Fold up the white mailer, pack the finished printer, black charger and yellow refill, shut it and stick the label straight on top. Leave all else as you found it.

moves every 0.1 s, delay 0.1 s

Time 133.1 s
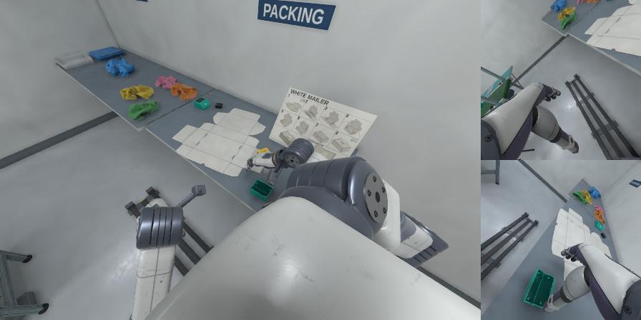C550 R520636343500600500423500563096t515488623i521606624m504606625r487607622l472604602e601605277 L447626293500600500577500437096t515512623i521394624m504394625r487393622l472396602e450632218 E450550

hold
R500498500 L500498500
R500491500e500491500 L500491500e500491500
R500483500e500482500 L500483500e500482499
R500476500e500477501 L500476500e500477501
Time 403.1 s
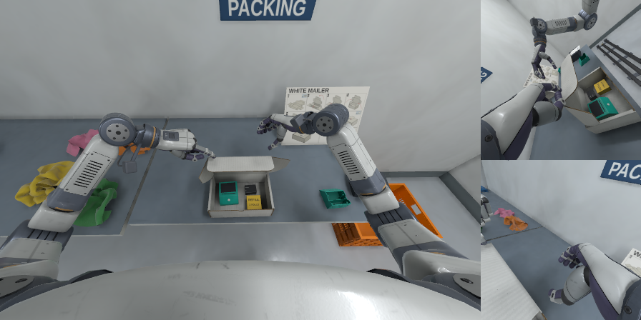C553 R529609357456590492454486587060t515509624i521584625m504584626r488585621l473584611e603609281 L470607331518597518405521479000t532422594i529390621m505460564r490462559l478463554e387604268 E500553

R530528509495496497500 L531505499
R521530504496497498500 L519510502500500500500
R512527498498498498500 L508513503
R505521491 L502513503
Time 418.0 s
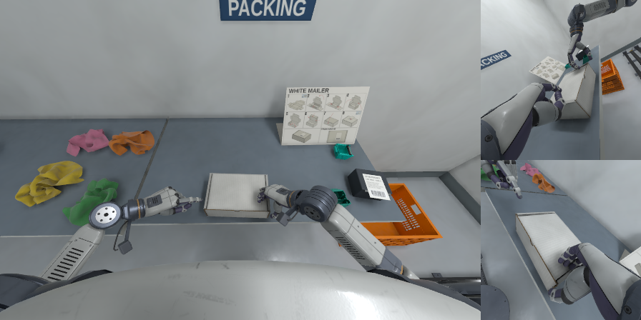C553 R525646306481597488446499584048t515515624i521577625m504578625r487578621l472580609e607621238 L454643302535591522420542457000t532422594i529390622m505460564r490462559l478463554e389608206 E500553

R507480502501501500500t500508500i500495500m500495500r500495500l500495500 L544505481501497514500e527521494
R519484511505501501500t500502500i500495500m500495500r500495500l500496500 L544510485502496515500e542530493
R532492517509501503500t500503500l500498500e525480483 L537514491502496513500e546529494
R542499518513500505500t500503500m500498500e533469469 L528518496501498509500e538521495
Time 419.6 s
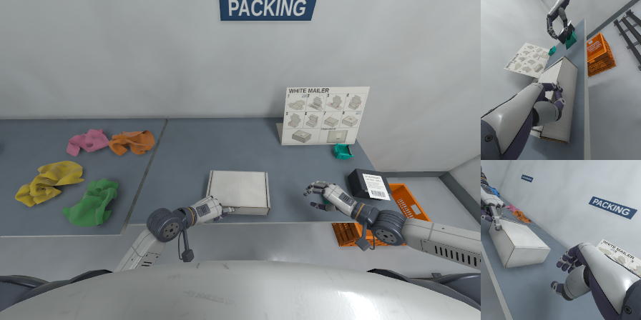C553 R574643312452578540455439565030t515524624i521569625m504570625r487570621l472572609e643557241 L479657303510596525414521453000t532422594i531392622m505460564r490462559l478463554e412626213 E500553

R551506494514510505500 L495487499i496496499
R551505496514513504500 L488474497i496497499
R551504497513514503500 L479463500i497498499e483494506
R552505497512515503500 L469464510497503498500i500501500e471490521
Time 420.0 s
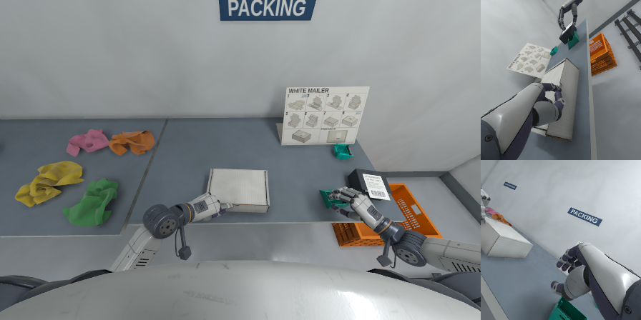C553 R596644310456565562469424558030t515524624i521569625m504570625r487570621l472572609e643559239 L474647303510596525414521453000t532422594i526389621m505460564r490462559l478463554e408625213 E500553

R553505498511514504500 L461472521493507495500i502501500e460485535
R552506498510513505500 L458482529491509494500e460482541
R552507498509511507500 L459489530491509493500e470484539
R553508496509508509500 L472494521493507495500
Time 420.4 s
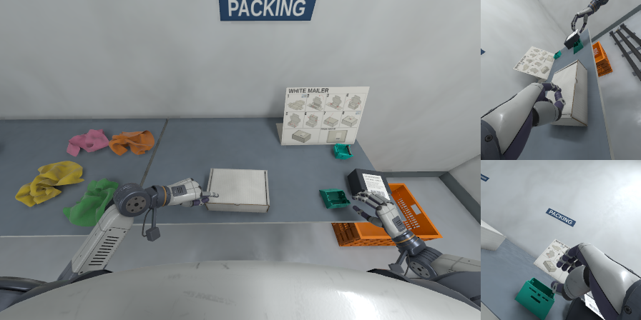C553 R616646310463554576482416551030t515524624i521569625m504570625r487570621l472572609e641568232 L460638311518597515411523459000t532422594i528390621m505460564r490462559l478463554e393618228 E500553

R554510493509506511500 L488497509
R549513493507504512500
R541517493506503512500 L501500499500500500500
R525514497503502508500 L501500500
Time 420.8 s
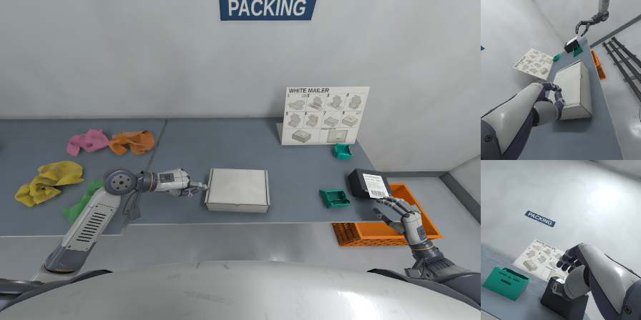C553 R637649308461539584500409542030t515524624i521569625m504570625r487570621l472572609e635587228 L454637315522597509410524462000t532422594i528390621m505460564r490462559l478463554e391617232 E500553

R509507499
R501501501
hold
hold
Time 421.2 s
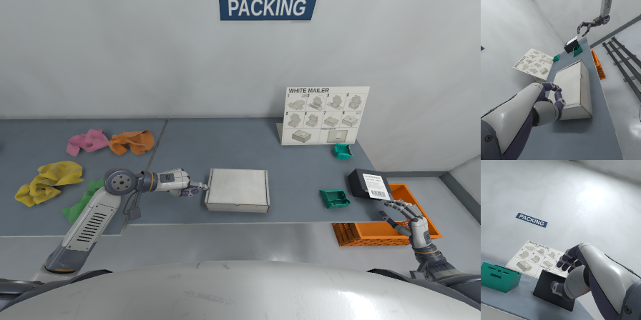C553 R641652307460536585505409541030t515524624i521569625m504570625r487570621l472572609e633590228 L455637315522597509410524462000t532422594i528390621m505460564r490462559l478463554e391617231 E500553

hold
R501500510500501500500
R501500519500503500500
R501500522
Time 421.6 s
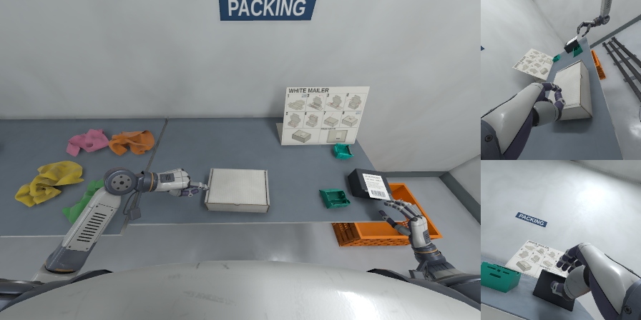C553 R641652310461536585505409540030t515524624i521569625m504570625r487570621l472572609e633591229 L455637315522597509410524462000t532422594i528390621m505460564r490462559l478463554e391617232 E500553

R501500519
R502500517
R503500514
R502500509
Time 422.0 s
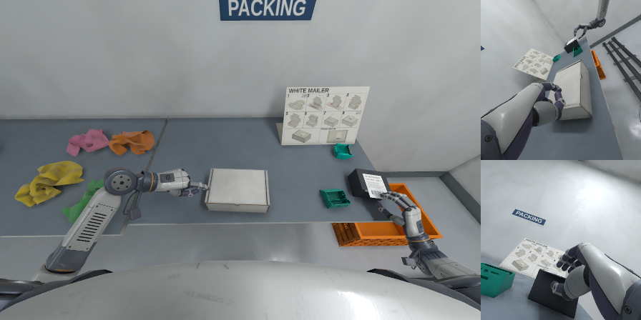C553 R642652318463536586506409540030t515524624i521569625m504570625r487570621l472572609e632594232 L455637315522597509410524462000t532422594i528390621m505460564r490462559l478463554e391617231 E500553

hold
hold
hold
Rt500505500i500495500m500495500r500496500l500495500
hold
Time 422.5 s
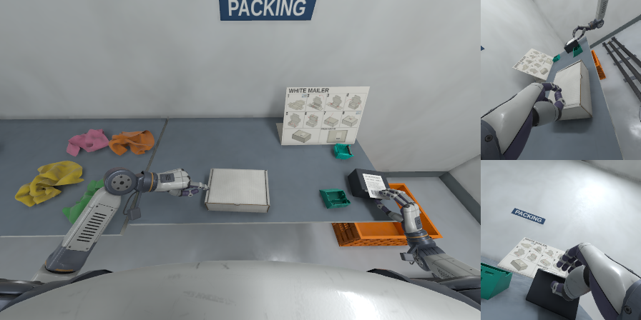C553 R642652319463536586506409541029t515525624i521569625m504569625r487569621l472571609e632594233 L455637315522597509410524462000t532422594i528390621m505460564r490462559l478463554e391617232 E500553

Rt500505500i500495500m500495500r500496500l500495500
Rt500504500i500495500m500495500r500496500l500494500
Rt500504500i500495500m500495500r500496500l500494500
Rt500504500i500495500m500495500r500496500l500494500
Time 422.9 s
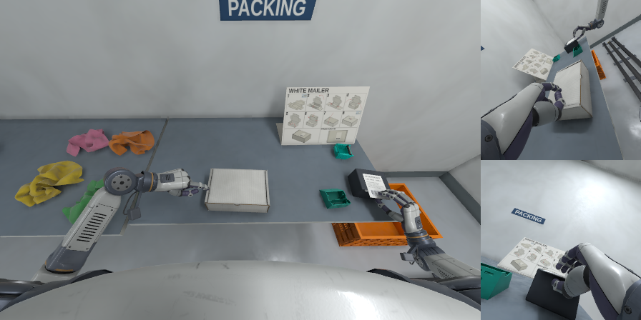C553 R642652319463536586506409540018t515530624i521563625m504563625r487564621l472564610e632594233 L455637315522597509410524462000t532422594i528390621m505460564r490462559l478463554e391617231 E500553

Rt500504500i500495500m500495500r500495500l501494500
Rt500504500i500495500m500495500r500495500l501494500
Rt500504500i500495500m500495500r500495500l500494500
Rt500504500i500494500m500495500r500495500l500495500
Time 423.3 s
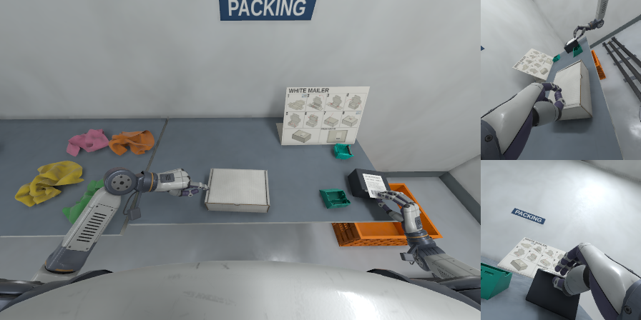C553 R642652319463536586506409540005t515536624i521556626m504556626r487558621l473556610e632594233 L455637315522597509410524462000t532422594i528390621m505460564r490462559l478463554e391617231 E500553

Rt500504500i500494500m500494500r500495500
Rt500501500i500497500m500499500r500499500l500497500
Rt500505498i500498498m500498498r501498499l500497500
Rt501510497i500497498m500498498r501498499
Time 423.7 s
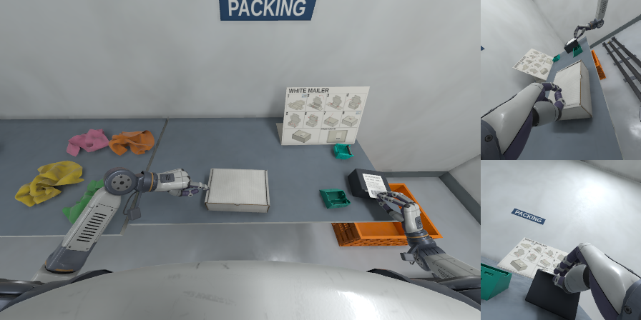C553 R642652319463535586506409540001t515536625i521551626m504554626r487556622l472552610e632594233 L455637315522597509410524462000t532422594i528390621m505460564r490462559l478463554e391617232 E500553

Rt501512496i500496498m500496498
Ri500496498l501498499
R500502500500500501500i499494498m500494498l501497499
hold
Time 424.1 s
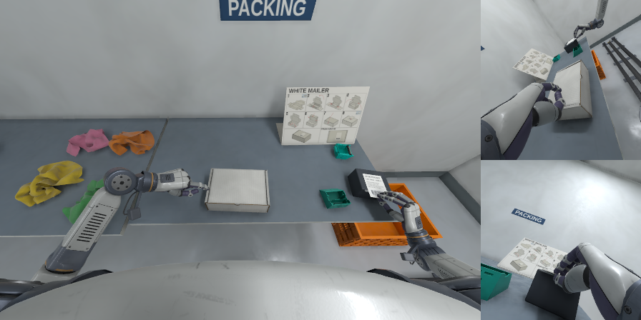C553 R642651319463535586506409540000t515539624i521551625m504555626r488556622l472552610e632594233 L455637315522597509410524462000t532422594i528390621m505460564r490462559l478463554e391617232 E500553

hold
R500502500
hold
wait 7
R500499499
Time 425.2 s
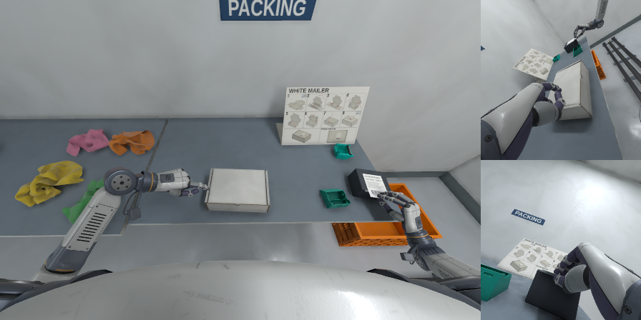C553 R642651319463535586506408540000t515539624i521550625m503554626r488556622l472551610e632594233 L455637315522597509411524462000t532422594i528390621m505460564r490462559l478463554e391617232 E500553

R500494498
R500487496
R500478493
R499472490
